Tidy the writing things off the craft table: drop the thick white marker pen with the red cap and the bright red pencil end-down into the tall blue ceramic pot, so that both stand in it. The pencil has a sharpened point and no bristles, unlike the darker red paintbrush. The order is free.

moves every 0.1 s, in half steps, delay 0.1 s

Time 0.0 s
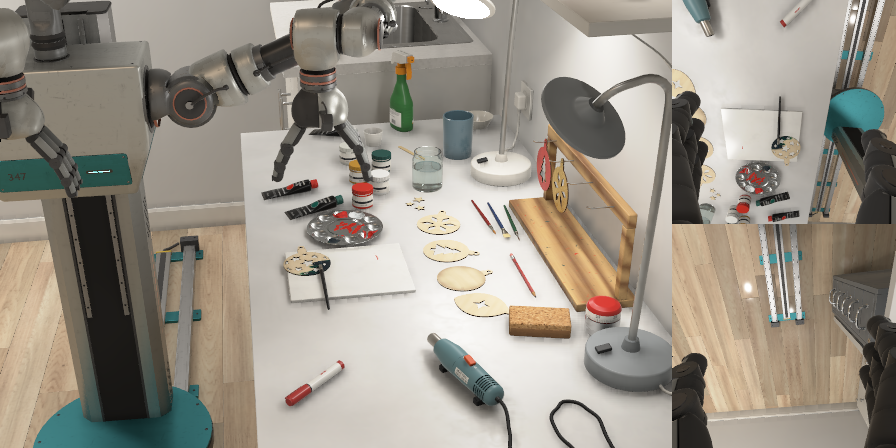C527 R369649578500600500600500508126t500425645i523574647m500574647r477574647e291587608 L484660608500600500400500492126t500576645i523426647m500426647r477426647e504616688

hold
Li500498499r500498499
Li500490495r500490495
Li500486493r500486493
Li500480489r500480489
Li500485491r500485491
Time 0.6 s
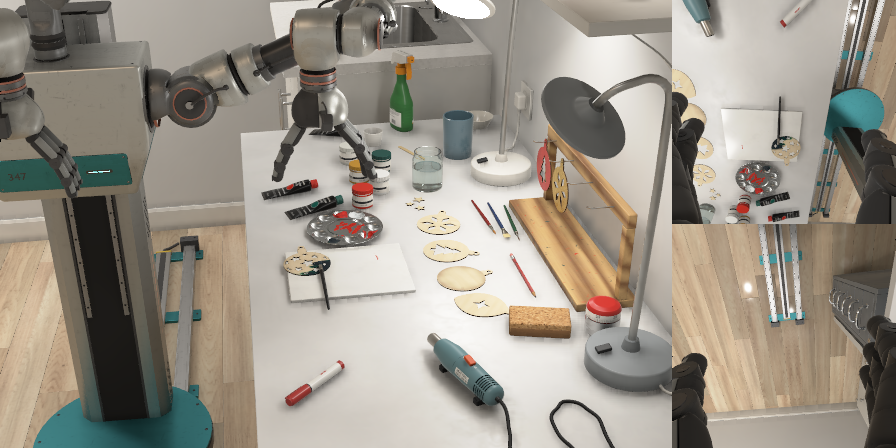C527 R369649578500600500600500508126t500425645i523574647m500574647r477574647e291587608 L484660608500600500400500492126t500576645i523416642m500426647r477416642e504616688

Li500487491r500487491
Li500491493r500491493
hold
Li500497497r500497497
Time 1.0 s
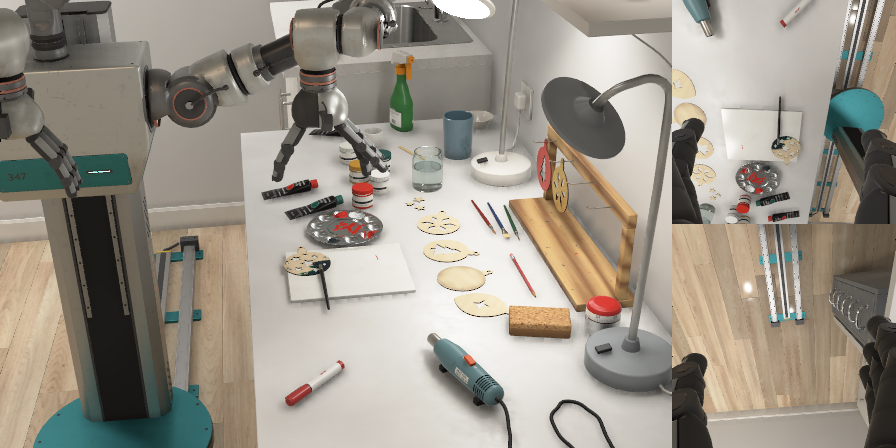C527 R369649578500600500600500508126t500425645i523574647m500574647r477574647e291587608 L484660608500600500400500492126t500576645i523399631m500426647r477399631e504616688

B502500504
B509500513
Li500497497r500497497 B518501526
B527501538
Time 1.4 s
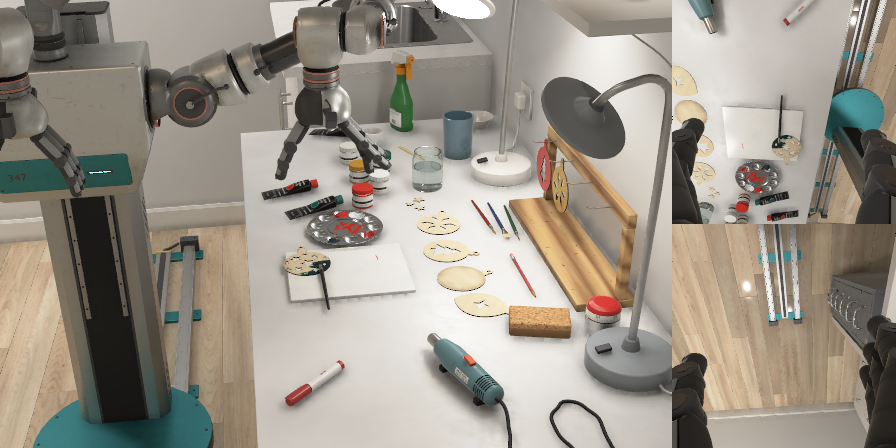C527 R372649577500600500599500511126t500425645i523574647m500574647r477574647e292587605 L486659610500600500401500489126t500576645i523400632m500426647r477400632e505616689

B534499549
B541498559
B546496566
B550493571
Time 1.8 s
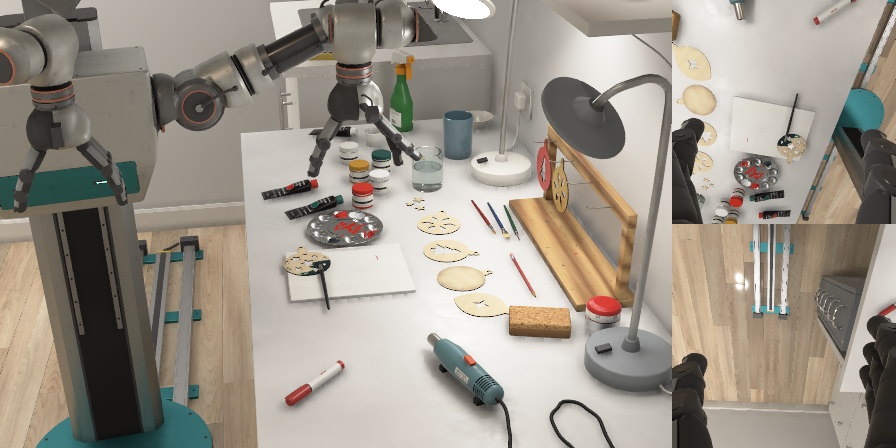C527 R393649565500600500596500527126t500425645i523574647m500574647r477574647e308587583 L500660616500600500404500473126t500576645i523400631m500426647r477400631e506616697

B552491574
B551488575
B548485572
B545483568
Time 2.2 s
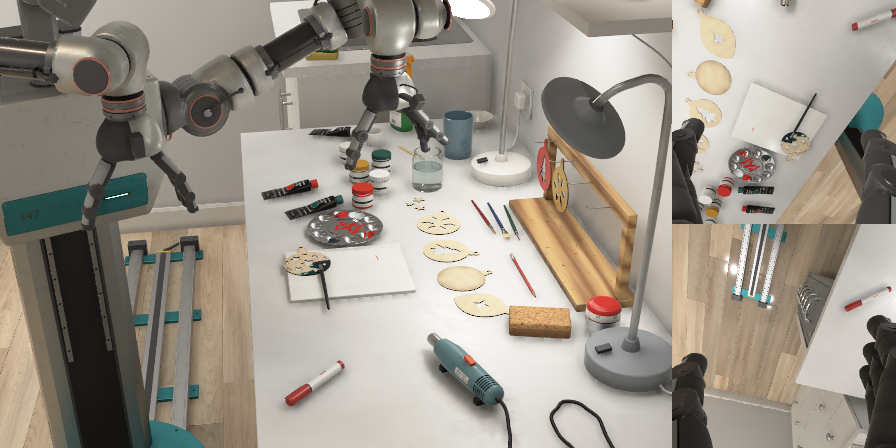C527 R421649553500600500588500548126t500425645i523574647m500574647r477574647e334587553 L514660628500600500412500452126t500576645i523400631m500426647r477400631e501616708

B540483562
B533484554
B525485543
B518488532
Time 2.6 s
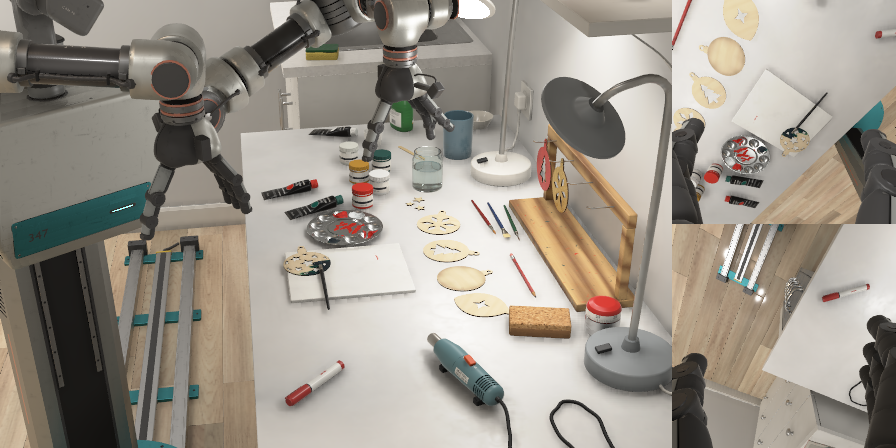C527 R441649549500600500578500563126t500425645i523574647m500574647r477574647e357587531 L518660638500600500422500437126t500576645i523400631m500426647r477400631e492616715

B511493519
B504498507
hold
hold
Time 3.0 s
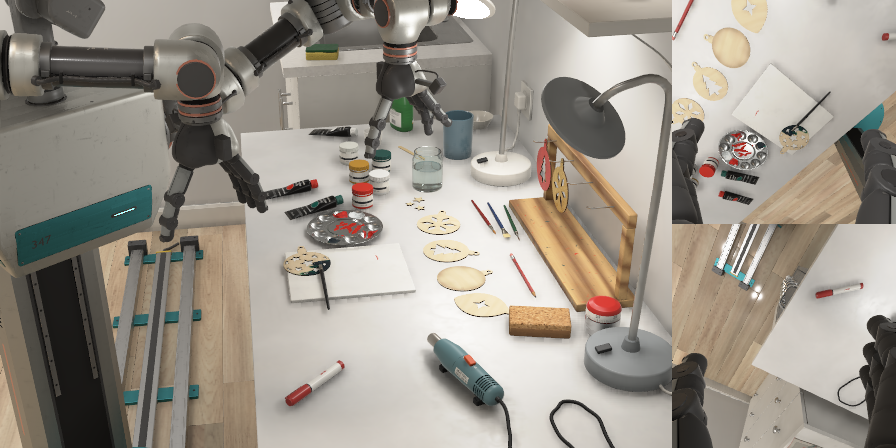C527 R445649548500600500574500567126t500425645i523574647m500574647r477574647e365587525 L519660641500600500426500433126t500576645i523400631m500426647r477400631e487616717

hold
hold
hold
hold
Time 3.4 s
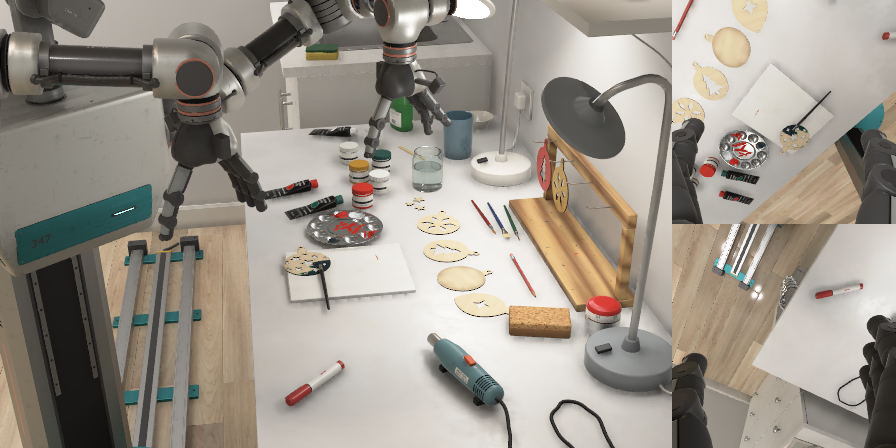C527 R445649548500600500575500567126t500425645i523574647m500574647r477574647e365587525 L518660642500600500426500433126t500576645i523400631m500426647r477400631e487616717

hold
hold
hold
hold
R500508500e500508500 L500508500e500508500
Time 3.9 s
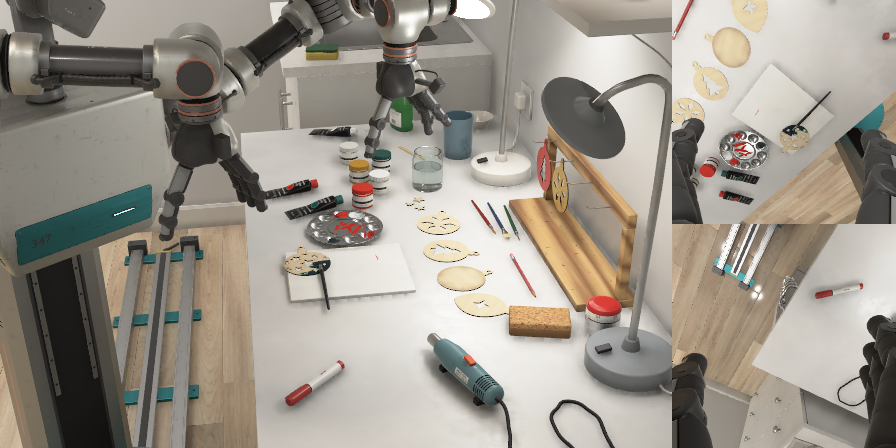C527 R445649548500600500575500567126t500425645i523574647m500574647r477574647e365587525 L518660642500600500426500433126t500576645i523400631m500426647r477400631e487616717

R500520500e500520500 L500520500e500520500
R500534500e500534500 L500534500e500534500
R500544500e500542500 L500544500e500542500
R502552499e501546497 L500552500e501548502
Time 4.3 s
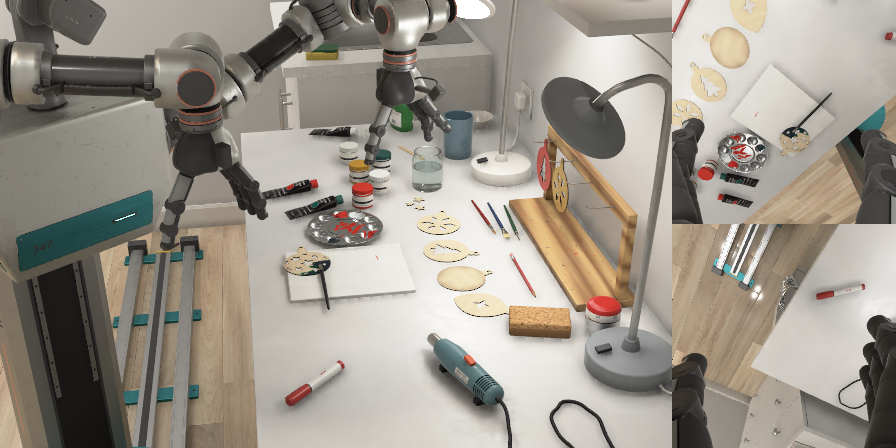C527 R445654549500600500575500567126t500425645i523574647m500574647r477574647e365591525 L518664642500600500426500433126t500576645i523400631m500426647r477400631e487620717

R500550500e501544497 L500550500e503546501
R500544500e500540500 L500544500e502542499
R500540500e500540500 L500540500e500540500
R500538500e500540500 L500538500e500540500
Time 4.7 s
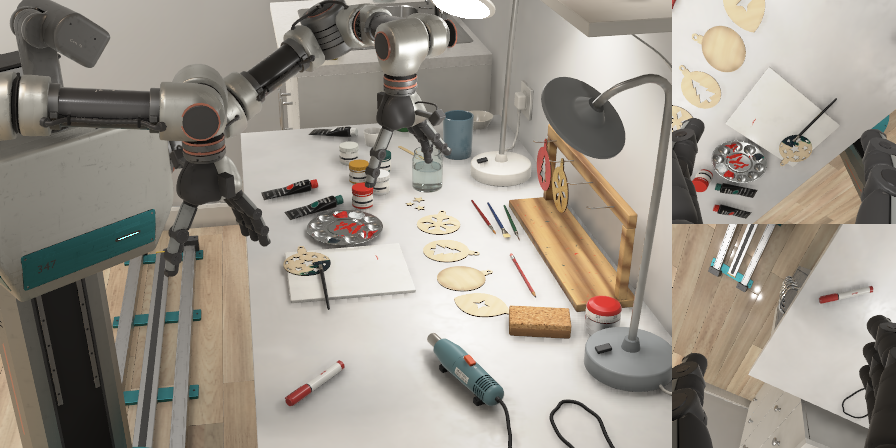C527 R445665548500600500575500567126t500425645i523574647m500574647r477574647e365601525 L518675642500600500426500433126t500576645i523400631m500426647r477400631e487630718

R500538500e500540500 L500540500e500540500
R500538500e500540500 L500540500e500540500
R500538500e500540500 L500538500e500538500
R500540500e500538500 L500538500e500538500
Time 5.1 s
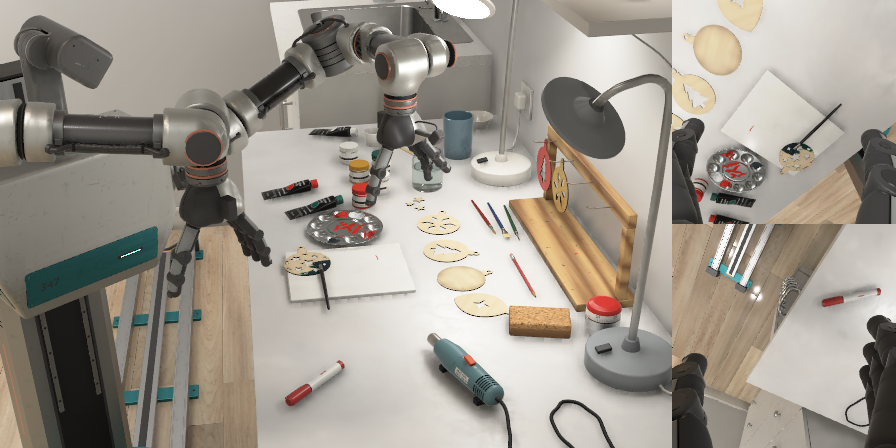C527 R445673548500600500575500567126t500425645i523574647m500574647r477574647e365610525 L518684642500600500426500433126t500576645i523400631m500426647r477400631e487639718

R500538500e500538500 L500538500e500538500
R500536500e498538501 L500536500e500538500
R500534500e498538501 L500534500e499536498
R500528500e499536503 L500528500e497532499
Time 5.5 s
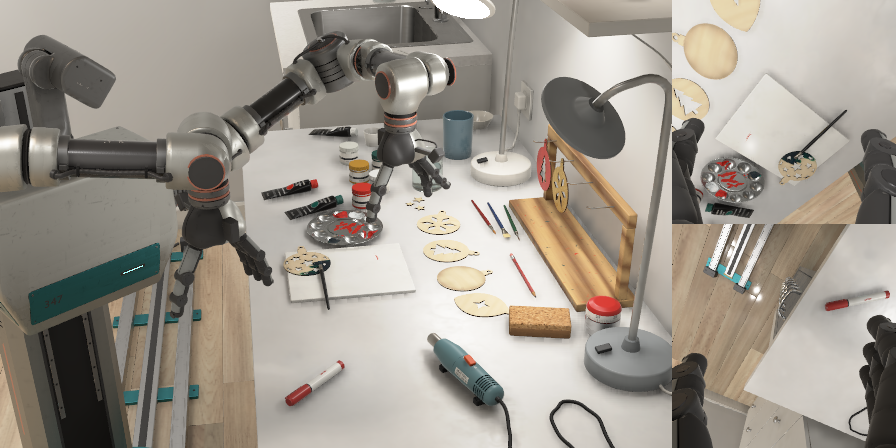C527 R445682548500600500575500567126t500425645i523574647m500574647r477574647e365619525 L518693642500600500426500433126t500576645i523400631m500426647r477400631e487648718

R500518500e499526503 L500516500e497522499
R500506500
hold
hold
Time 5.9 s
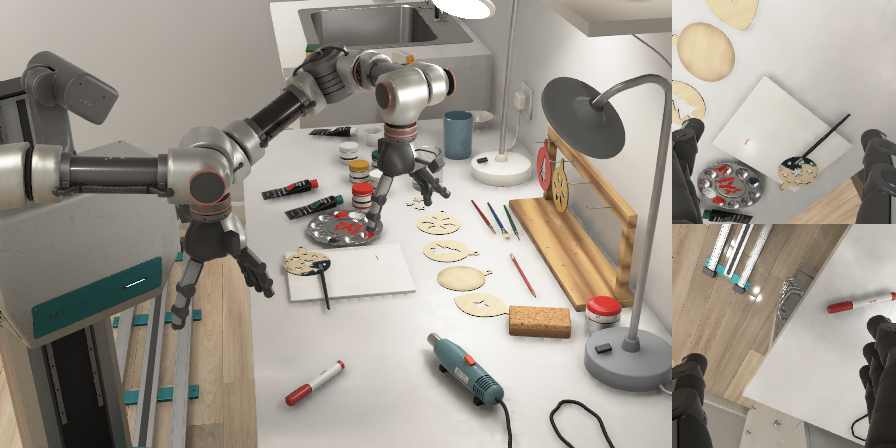C527 R445686548500600500575500567126t500425645i523574647m500574647r477574647e365624525 L518696642500600500426500433126t500576645i523400631m500426647r477400631e487653717

hold
hold
L493504488503490501500t500495500i500498498m500505500r500498498
L484508472503478501500t500490500m500511500
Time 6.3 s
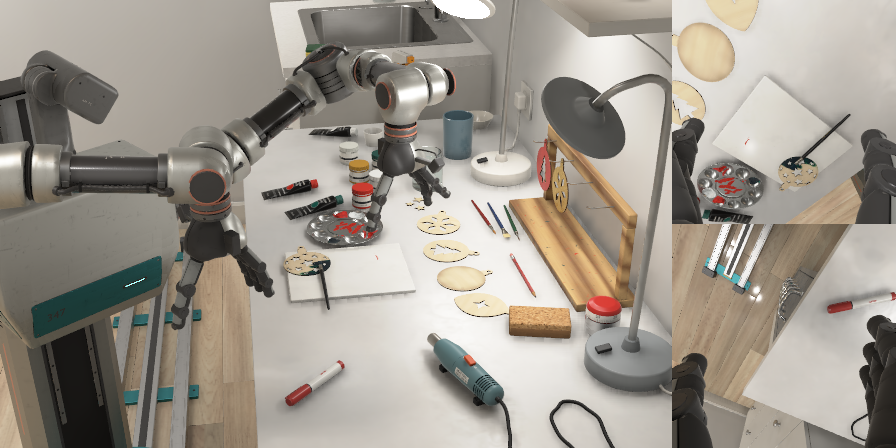C527 R445686548500600500575500567126t500425645i523574647m500574647r477574647e365624525 L518697641500600500426500432126t500575645i523400631m500426647r477400631e487652717

L477510460505468502500t500489500m500512500
L474510452505460502500t500490500m500511500
L470512443506452504500t500492500m500511500
L466516438507448506500t500493500m500511500
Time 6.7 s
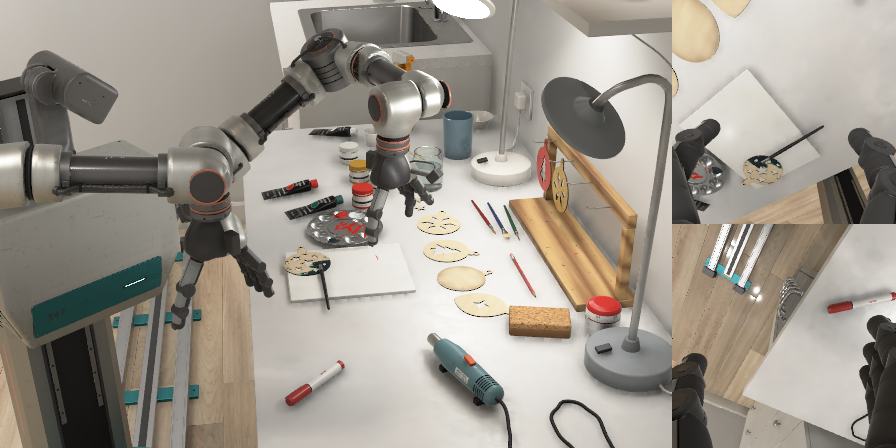C527 R445686548500600500575500567126t500425645i523574647m500574647r477574647e365624525 L513699632498600504447502415105t500563646i523400632m500440647r477400632e487643710

L464518435507446506500t500494499m500511499
L464520433505444507500t500494499m500511498
L464522433503444507500t500493499m500512493
L464524435504446509500t500492500m500513488
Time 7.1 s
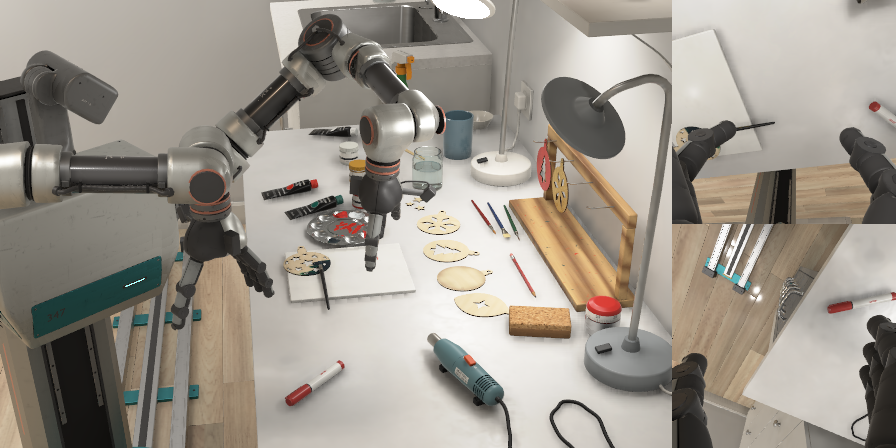C527 R445686548500600500575500567126t500425645i523574647m500574647r477574647e365624525 L505703618491599508486506401084t500556645i523400632m500454645r477400632e487632694

L464528433504444509500t500491500m500513486e512492441
L464532433501444508500t500491497m500510490e522510450
L464534435499444509500t500490494m500504495e529524460
L464538435500444511500t500490491m500503499e530530464
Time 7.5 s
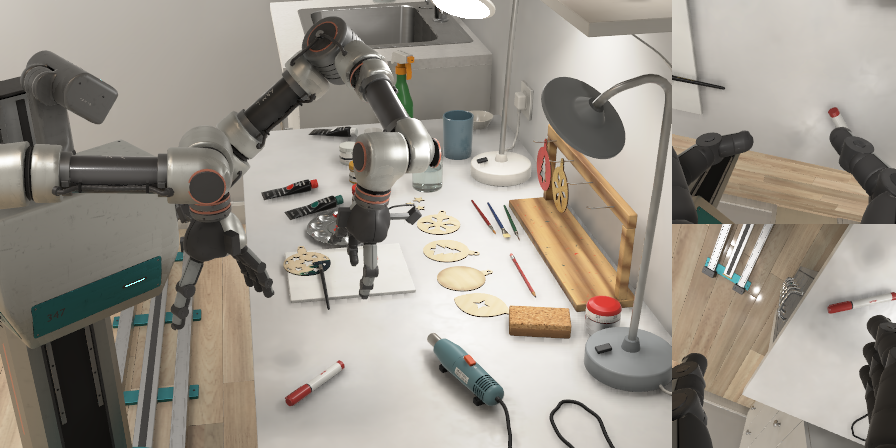C527 R445686548500600500575500567126t500425645i523574647m500574647r477574647e365624525 L496709603482598505527510404059t500546644i523400632m500470631r477400632e490630680

L465544437498446510500t500490488e528530463
L468548438498446510500t500489489e526530468
L469556441497450508500t500491497i500498498m500507498r500498498e526534468
L473564451497458508500t500504503i500497497m500501500r500497497
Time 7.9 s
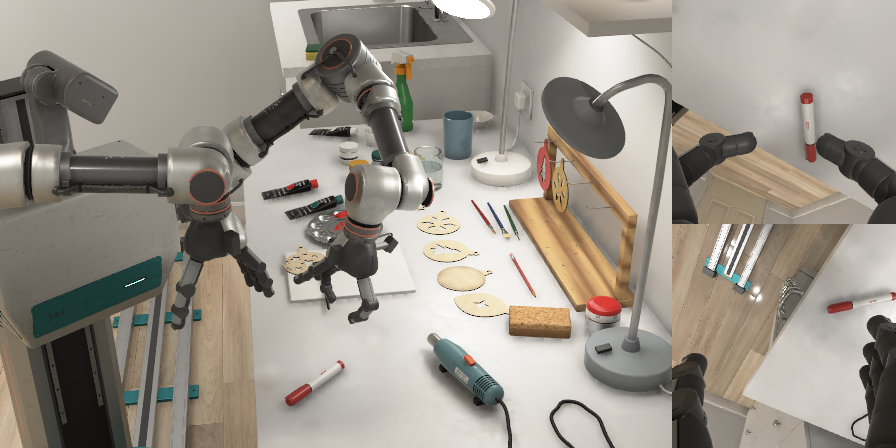C527 R445686548500600500575500567126t500425645i523574647m500574647r477574647e365624525 L489720588475597496563513423043t500533631i523400632m500472631r477400632e496636671

R500500500 L482566466496470506500t500501499m500499500
L491562482496484502500t500500497
L497550493496494502500t500497496
L499536498498498501500t500500499m500501499
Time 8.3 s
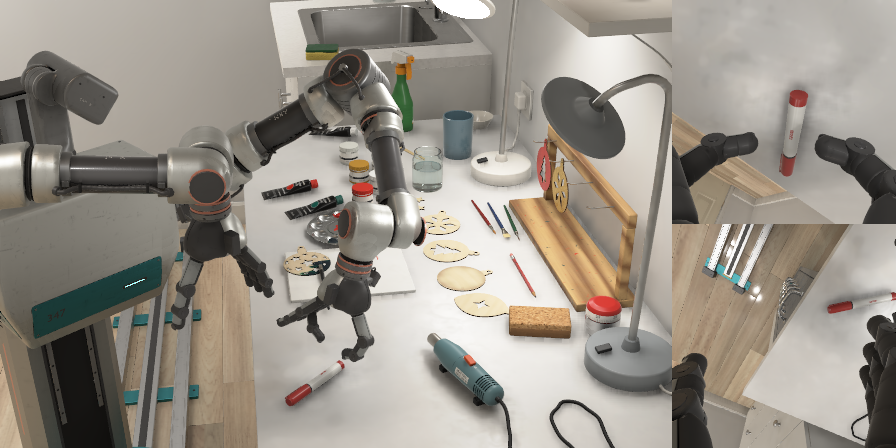C527 R445686548500600500575500567126t500425645i523574647m500574647r477574647e365624525 L485733582473596490576514437042t500532630i523401632m500473630r477401632e499641664

L503520501t500495499i500499499m500511496r500499499
L501506502t500498499i500496496m500499500r500496496
Li500496496r500496496
Li500496496r500496496
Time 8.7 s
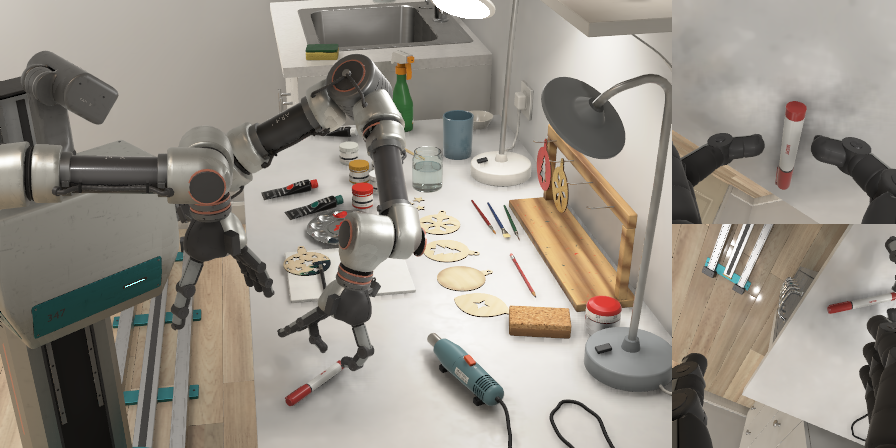C527 R445686548500600500575500567126t500425645i523574647m500574647r477574647e365624525 L485737582473596489576514437035t500530629i523402633m500476629r477402633e501643662

hold
L498506494
L495514489499502498500
L495522489
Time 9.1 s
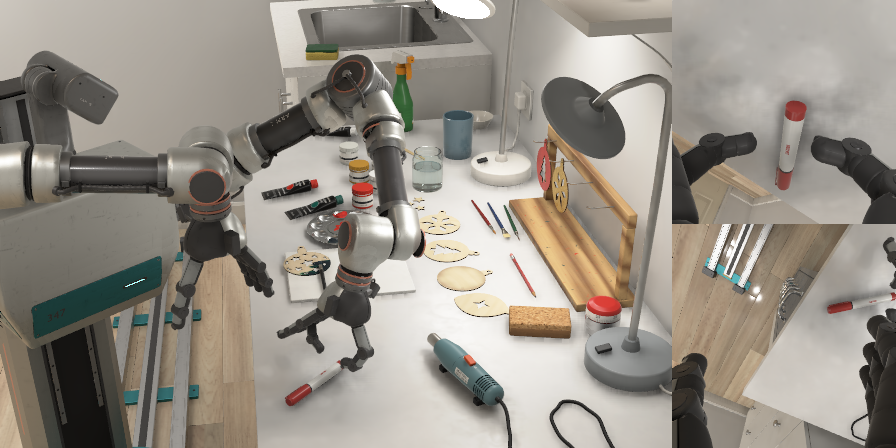C527 R445686549500600500575500567126t500425645i523574647m500574647r477574647e365624525 L485738581473596489576514437040t500530629i523402633m500472630r477402633e501643662

L497526493t500495500m500502500
L499524498t500493500m500504500
L500518500m500504500
L498510501m500504500
